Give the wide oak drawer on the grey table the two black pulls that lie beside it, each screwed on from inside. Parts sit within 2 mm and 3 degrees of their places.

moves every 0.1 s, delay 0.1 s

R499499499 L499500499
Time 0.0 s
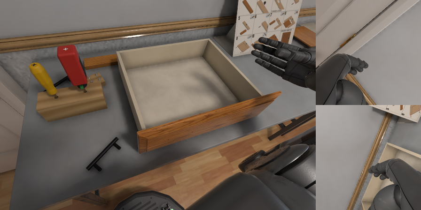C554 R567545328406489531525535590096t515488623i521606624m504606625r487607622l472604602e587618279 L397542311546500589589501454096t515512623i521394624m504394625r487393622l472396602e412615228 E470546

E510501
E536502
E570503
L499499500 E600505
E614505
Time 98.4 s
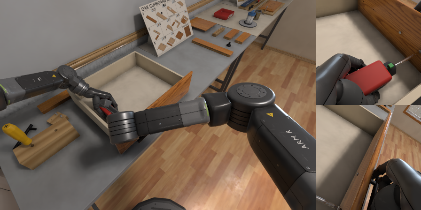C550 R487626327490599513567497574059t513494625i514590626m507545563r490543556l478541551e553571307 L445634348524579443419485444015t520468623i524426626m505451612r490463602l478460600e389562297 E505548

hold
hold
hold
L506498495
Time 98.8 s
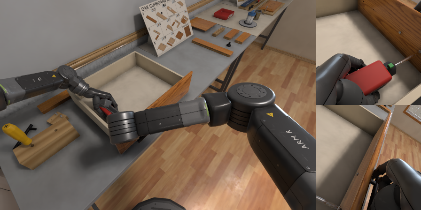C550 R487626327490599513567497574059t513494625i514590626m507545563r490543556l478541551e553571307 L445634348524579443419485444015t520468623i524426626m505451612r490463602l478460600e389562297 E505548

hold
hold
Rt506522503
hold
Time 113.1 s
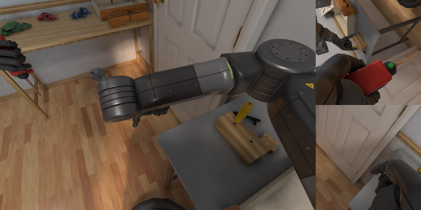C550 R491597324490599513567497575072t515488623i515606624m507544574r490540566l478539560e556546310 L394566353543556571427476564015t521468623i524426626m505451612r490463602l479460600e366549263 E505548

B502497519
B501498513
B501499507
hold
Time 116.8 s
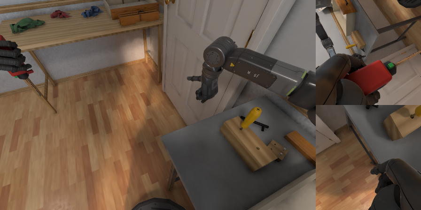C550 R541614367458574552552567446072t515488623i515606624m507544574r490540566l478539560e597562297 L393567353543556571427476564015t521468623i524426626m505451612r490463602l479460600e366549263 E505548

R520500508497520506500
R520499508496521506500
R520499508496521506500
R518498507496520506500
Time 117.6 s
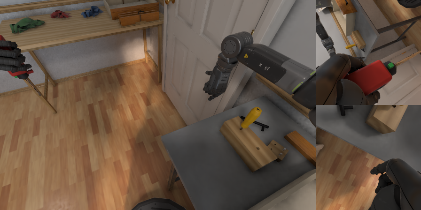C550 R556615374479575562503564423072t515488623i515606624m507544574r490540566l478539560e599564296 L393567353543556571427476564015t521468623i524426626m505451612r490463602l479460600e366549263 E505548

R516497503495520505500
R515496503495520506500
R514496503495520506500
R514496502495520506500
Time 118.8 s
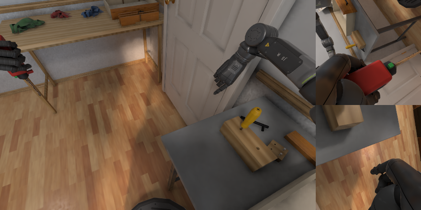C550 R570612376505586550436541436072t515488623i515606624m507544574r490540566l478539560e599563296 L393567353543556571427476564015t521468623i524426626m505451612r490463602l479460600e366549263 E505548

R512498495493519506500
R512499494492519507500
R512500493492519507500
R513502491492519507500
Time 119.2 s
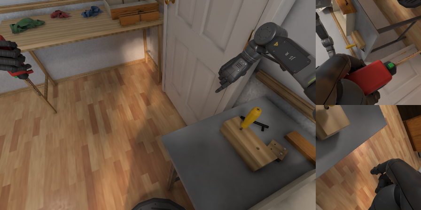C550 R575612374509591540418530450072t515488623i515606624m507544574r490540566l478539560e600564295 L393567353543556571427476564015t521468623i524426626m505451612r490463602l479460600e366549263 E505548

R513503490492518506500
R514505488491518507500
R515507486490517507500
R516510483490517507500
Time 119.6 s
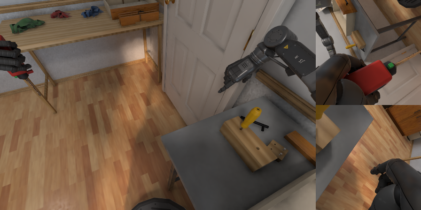C550 R580614370508596526405516472072t515488623i515606624m507544574r490540566l478539560e604566292 L393566353543556571427476564015t521468623i524426626m505451612r490463602l479460600e366549263 E505548

R517512481489517506500
R517514479489517506500
R517514479489516506500
R512509484493511504500
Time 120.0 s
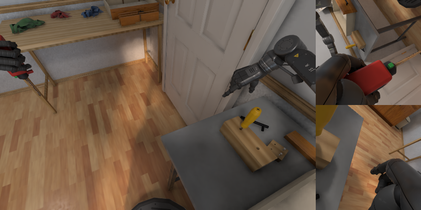C550 R585619362505599510400505492072t515488623i515606624m507544574r490540566l478539560e609569286 L393567353543556571427476564015t521468623i524426626m505451612r490463602l479460600e366549263 E505548

hold
hold
hold
hold
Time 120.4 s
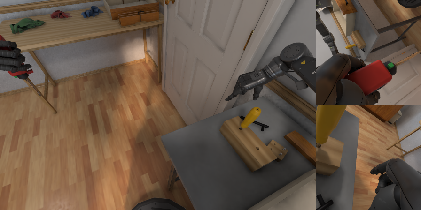C550 R587620360503600506400503499072t515488623i515606624m507544574r490540566l478539560e611570285 L393566353543556571427476564015t521468623i524426626m505451612r490463602l479460600e366549263 E505548

hold
R508506490495506502500
R515512480491512504500
R521517473488517505500
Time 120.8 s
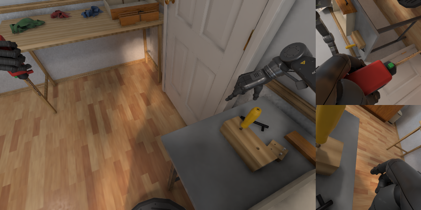C550 R588621359502600504400502500072t515488623i515606624m507544574r490540566l478539560e611570284 L393567353543556571427476564015t521468623i524426626m505451612r490463602l479460600e366549263 E505548

R522515472488517506500
R522513474488517505500
R522511476489518505500
R521508481490518504500
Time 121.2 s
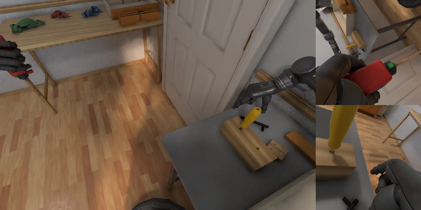C550 R596627348494599487403497525072t515488623i515606624m507544574r490540566l478539560e618574275 L393566353543556571427475564015t521468623i524426626m505451612r490463602l479460600e366549263 E505548

R521506484491517504500
R518502490493514503500
R514501493495512503500
R508499497497507502500
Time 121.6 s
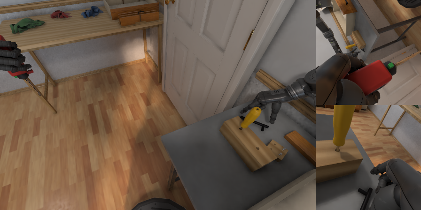C550 R602630342487597479410497543072t515488623i515606624m507544574r490540566l478539560e621574271 L393566353543556571427476564015t521468623i524426626m505451612r490463602l479460600e366549263 E505548

R504499498
hold
hold
hold
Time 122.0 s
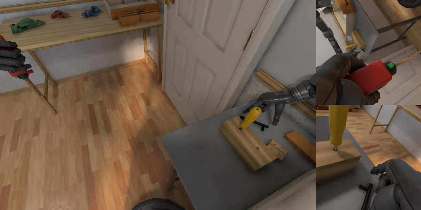C550 R604629342484596477413496548072t515488623i515606624m507544574r490540566l478539560e621574270 L393566353543556571427475564015t521468623i524426626m505451612r490463602l479460600e366549263 E505548

hold
hold
R500499499
hold
hold
R500500499
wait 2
R501507499
R501515500
R501522500
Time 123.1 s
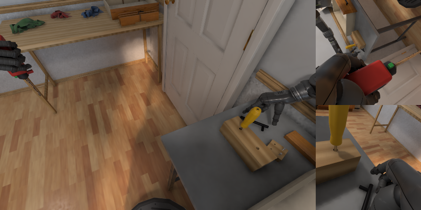C550 R604630342484596477413496548072t515488623i515606624m507544574r490540566l478539560e621574270 L393566353543556571427475564015t521468623i524426626m505451612r490463602l479460600e366549263 E505548

R500522500500500499500
R500519499
R501515498
R501512499
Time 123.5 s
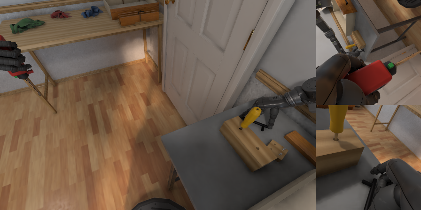C550 R604639342484596477413497548072t515488623i515606624m507544574r490540566l478539560e619578271 L393567353543556571427476564015t521468623i524426626m505451612r490463602l479460600e366549263 E505548

R500511499
hold
R501503499
hold
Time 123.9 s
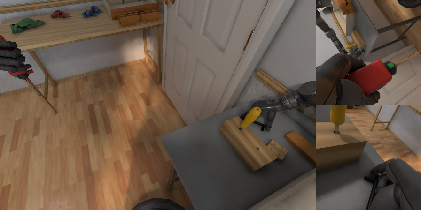C550 R604642342485596477413498548073t515487623i515606624m507544574r490540566l478539560e618579272 L393567353543556571427476564015t521468623i524426626m505451612r490463602l479460600e366549263 E505548

hold
hold
R501501498t500506502i500495502
R501500498t499512502i499489502
Ri499489501
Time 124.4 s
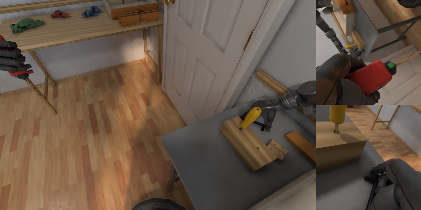C550 R604642342485596477413498548071t516488623i515603625m507544574r490540566l478539560e618579272 L393567353543556571427476564015t521468623i524426626m505451612r490463602l479460600e366549264 E505548

Ri500492500
R500501499i500496500
Rt499508501i500496500
Rt499508501
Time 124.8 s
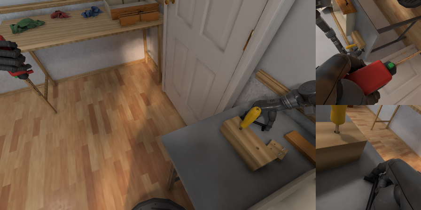C550 R604642342485596477413498548062t516492623i515594625m507544574r490540566l478539560e618579273 L393566353543556571427475564015t521468623i524426626m505451612r490463602l479460600e366549264 E505548

Rt499509501i500497500
Rt499509501i500499500
Rt499512502i500491501
Rt500525502i502477500m500500498r500500498l501500498
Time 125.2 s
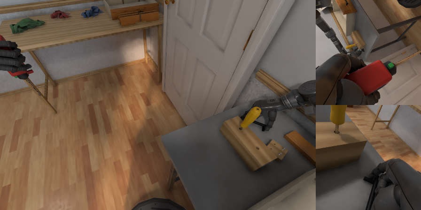C550 R604642342486596477413499549060t516493623i515592625m507544574r490540566l478539560e618579273 L393566353543556571427475564015t521468623i524426626m505451612r490463602l479460600e366549264 E505548

Rt501539500i503464496m500500497r500500497
Rt501542499i503463495m500500497l501500497
Rt500539500i502467496m500500497r500500497
R500500499t500537500i502470497m500500497r500500497l501500498
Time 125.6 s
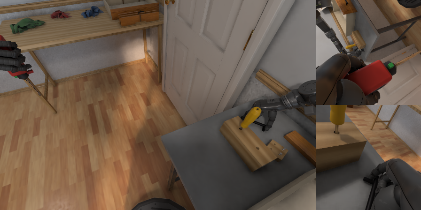C550 R604642342485596477413498549057t516494624i515589626m507544570r490540563l479539557e618579273 L393566353543556571427475564015t521468623i524426626m505451612r490463602l479460600e366549264 E505548

R500499499t500535500i502471497m500500497r500500497l500500498
Rt501534500i502472497m500500497r500500497l500500498
R500499499t501533501i502473498m500500497r500500497l500500498
Rt501532501m500500497l500501498
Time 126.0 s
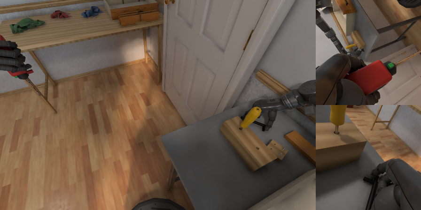C550 R604641342485596477413498549057t516494624i515589626m507544567r490540559l479539554e618579272 L393566353543556571427476564015t521468623i524426626m505451612r490463602l479460600e366549263 E505548

R500498499i502474498m500500497r500501498l500501498
R501496499
R501493499t500531501m500501498l500501498
R501490499t501530501i501473498r499501499
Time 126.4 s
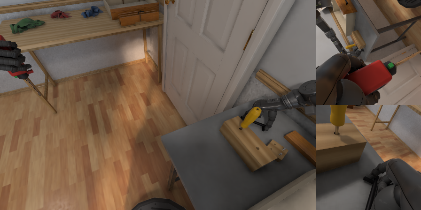C550 R604641342485596477413498548057t516495624i516590626m507544564r490540558l479541552e618578272 L393566353543556571427476564015t521468623i524426626m505451612r490463602l479460600e366549263 E505548

R500485499l500501499
R500479499r500501499
R500470499
R501462499
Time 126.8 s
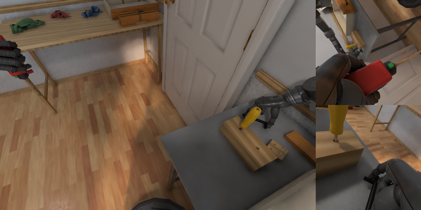C550 R604635342484596477413497548057t515495624i515590625m507545563r490541557l478542551e620577271 L393566353543556571427476564015t521468623i524426626m505451612r490463602l479460600e366549263 E505548

R501455499r499502499
R501452499
R500451498
R500452499
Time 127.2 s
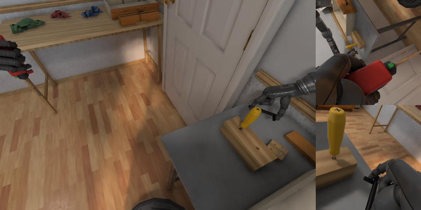C550 R604617342485596477413497548057t515495624i515590625m507545563r490543556l478542551e623569269 L393566353543556571427475564015t521468623i524426626m505451612r490463602l479460600e366549263 E505548

R500452499
R501452499
R497455494
R490460487
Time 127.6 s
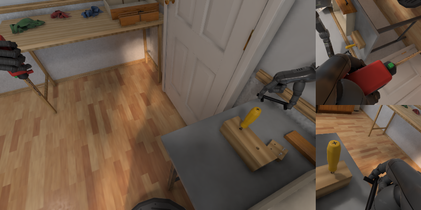C550 R604602342485596477413497549057t515495624i515590625m507545563r489543556l478542551e625565269 L393566353543556571427476564015t521468623i524426626m505451612r490463602l479460600e366549263 E505548

R483466479
R477471472
R474476469
R472479467500500501500
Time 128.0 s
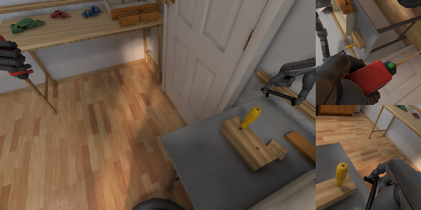C550 R596589333485596477413498548057t515495624i515590625m507545563r489543556l478542551e629560260 L393566353543556571427476564015t521468623i524426626m505451612r490463602l479460600e366549263 E505548

R475480470
R480484476
R487488484
R494494492
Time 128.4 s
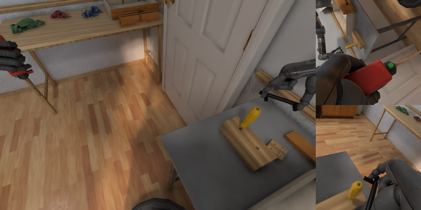C550 R587583324484596478413497548057t515495624i515590625m507545563r489543556l478542551e632558254 L393566353543556571427475564015t521468623i524426626m505451612r490463602l479460600e366549264 E505548

hold
hold
hold
hold
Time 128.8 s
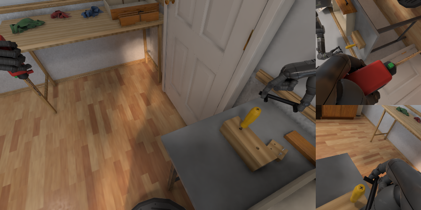C550 R587582323484596477413497549057t515495624i515590625m507545563r489543556l478542551e632558253 L393566353543556571427475564015t521468623i524426626m505451612r490463602l479460600e366549264 E505548

B500500498
B499499494
B498497486
B498495478
B497494470
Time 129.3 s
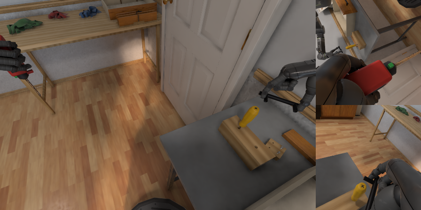C550 R587582323484596477413497548057t515495624i515590625m507545563r489543556l478542551e633558253 L393567353543556571427476564015t521468623i524426626m505451612r490463602l479460600e366549263 E505548

B496493463
B494492455
B494490449
B493489442
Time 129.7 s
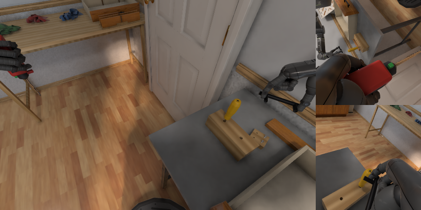C550 R587582323484596477413497548057t515495624i515590625m507545563r489543556l478542551e634558250 L393567353543556571427476564015t521468623i524426626m505451612r490463602l479460600e367549266 E505548

B493488437
B492487432
B491486427
B490486423
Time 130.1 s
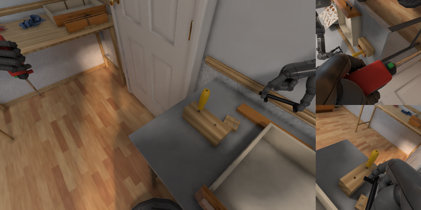C550 R587582323484596477413497548057t515495624i515590625m507545563r489543556l478542551e633558253 L393567353543556571427476564015t521468623i524426626m505451612r490463602l479460600e366549263 E505548

B490485419
B490484415
B489484414
B489484412
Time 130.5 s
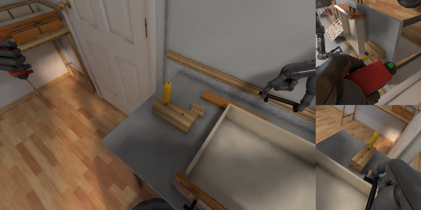C550 R587582323484596477413497548057t515495624i515590625m507545563r489543556l478542551e633558253 L393566353543556571427476564015t521468623i524426626m505451612r490463602l479460600e366549264 E505548

Rt502529501 B489484411
B489483411
B488483410
B489484412
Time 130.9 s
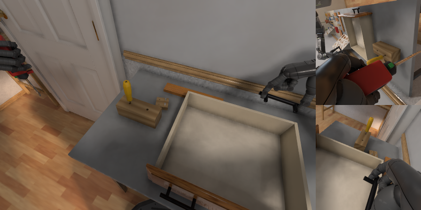C550 R587582323484596477413497549057t516495624i515590625m507545563r489543556l478542551e634558248 L393567353543556571427476564015t521468623i524426626m505451612r490463602l479460600e368549267 E505548

B489484414
B490484415
B490485421
B491486424
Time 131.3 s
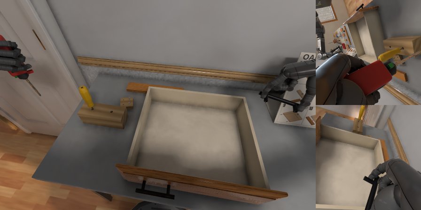C550 R587582323484596477413497549057t516495624i515590625m507545563r489543556l478542551e634558249 L393566353543556571427475564015t521468623i524426626m505451612r490463602l479460600e367549267 E505548

B491486427
B492487431
B492489439
B493490444
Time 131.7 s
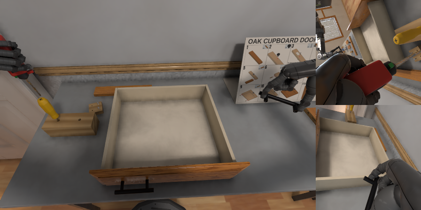C550 R587582323484596477413497549057t516495624i515590625m507545563r489543556l478542551e633558250 L393566353543556571427475564015t521468623i524426626m505451612r490463602l479460600e367549266 E505548

B494491452
Rt500529501 B495492457
B496493464
B497494471
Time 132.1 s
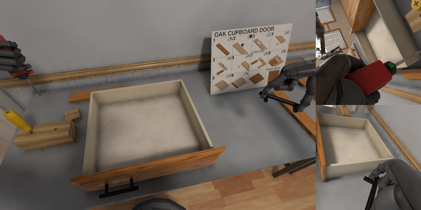C550 R587582323484596477413497549057t516495624i515590625m507545563r489543556l478542551e633558251 L393566353543556571427475564015t521468623i524426626m505451612r490463602l479460600e366549265 E505548

B498496480
B499498488
hold
hold
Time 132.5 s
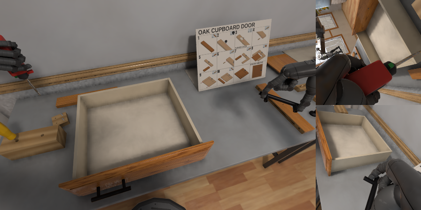C550 R587582323484596477413497549057t516495624i515590625m507545563r489543556l478542551e632558253 L393566353543556571427475564015t521468623i524426626m505451612r490463602l479460600e365549264 E505548

hold
hold
hold
R497501498501496499500 L501506500
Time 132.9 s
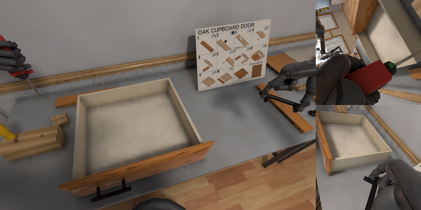C550 R587582323484596477413497548057t516495624i515590625m507545563r489543556l478542551e633558253 L393566353543556571427475564015t521468623i524426626m505451612r490463602l479460600e366549264 E505548

R493501497503493499500 L502516502
R491498492507488498500 L502531504
R494492485510486498500 L502541506
R501484475514485499500 L502548506
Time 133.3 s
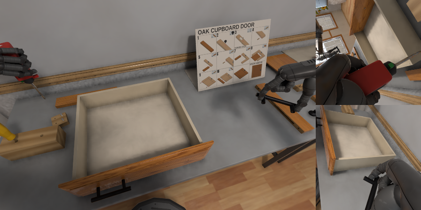C550 R584582321489598483407496537057t516495624i515590625m507545563r489543556l478542551e633558253 L394577355543556571427475564015t521468623i524426626m505451612r490463602l479460600e366551263 E505548

R506478468516486501500 L502548505
R509473463517488503500 L501539502
R508471461517488504500t499529500 L501527499
R505471460518489505500 L501513499
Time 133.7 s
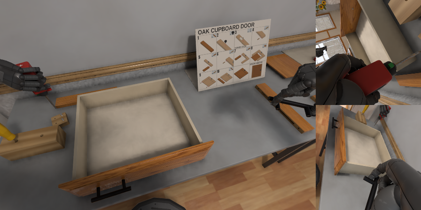C550 R586575311489599500403489521057t516495624i515590625m507545563r489543556l478542551e635555243 L394591357543556571427476564015t521468623i524426626m505451612r490463602l479460600e366553264 E505548

R501472460519490505500 L501505499
R497475463519491505500
R493476466518491505500
R489478471518491505500
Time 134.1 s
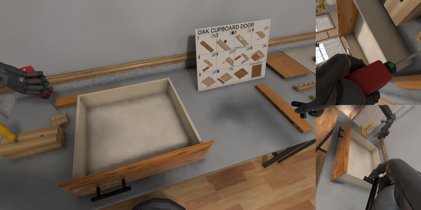C550 R586565298482596522402480504057t515495624i515590625m507545563r489543556l478542551e636548223 L394594357543556571427475564015t521468623i524426626m505451612r490463602l479460600e366554265 E505548

R485480475518490504500
R481483480518490504500
R478485484518489504500
R476487489518488504500
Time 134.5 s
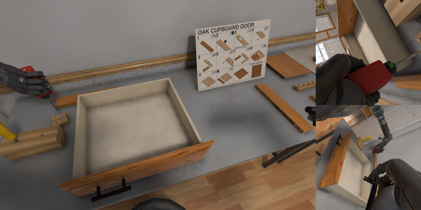C550 R578556289472586543404477485057t515495624i515590625m507545563r489543556l478542551e633543206 L394594357543556571427475564015t521468623i524426626m505451612r490463602l479460600e366554265 E505548

R474489493517487503500e500507497
R472490498517487503500
R471492500516486503500t501528501
R470493502516486503500
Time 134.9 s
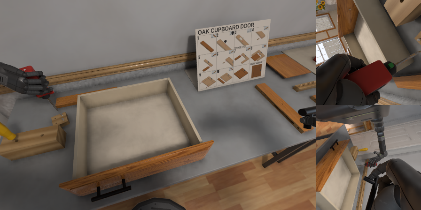C550 R567552288461574555409479464057t515495624i515590625m507545563r489543556l478542551e633545206 L394594357543556571427475564015t521468623i524426626m505451612r490463602l479460600e366554265 E505548

R469495503516485503500
R468497504515485504500
R467499504515484504500
R466500504514484505500
